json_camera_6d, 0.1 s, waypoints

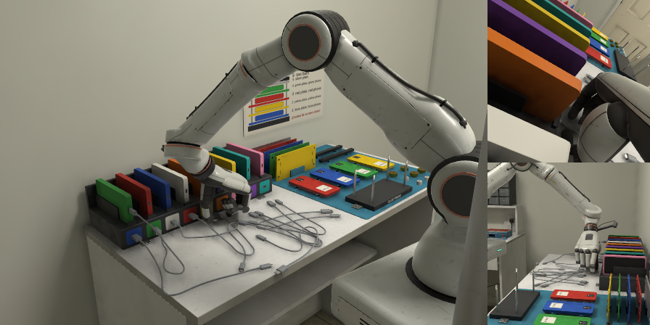R -56 158 1269, -3 92 40, 79 -22 57, 9, tips 24 45 155, 25 89 156, 9 61 105, -14 57 94, -31 56 85. Base. Camera 572, -2 -94 -34
{"arm": {"position": [-0.056, 0.158, 1.269], "rotation": [-0.607, -0.336, 0.720, 0.794, -0.221, 0.566], "gripper": 0.009, "thumb": [0.024, 0.045, 0.155], "index": [0.025, 0.089, 0.156], "middle": [0.009, 0.061, 0.105], "ring": [-0.014, 0.057, 0.094], "little": [-0.031, 0.056, 0.085]}, "base": [0.000, 0.000, 0.000]}

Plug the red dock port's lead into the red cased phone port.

{"arm": {"position": [-0.054, 0.162, 1.268], "rotation": [-0.538, -0.366, 0.759, 0.843, -0.227, 0.488], "gripper": 0.002, "thumb": [0.024, 0.050, 0.155], "index": [0.025, 0.085, 0.157], "middle": [0.009, 0.061, 0.105], "ring": [-0.014, 0.057, 0.094], "little": [-0.030, 0.056, 0.085]}, "base": [0.001, -0.001, 0.000]}
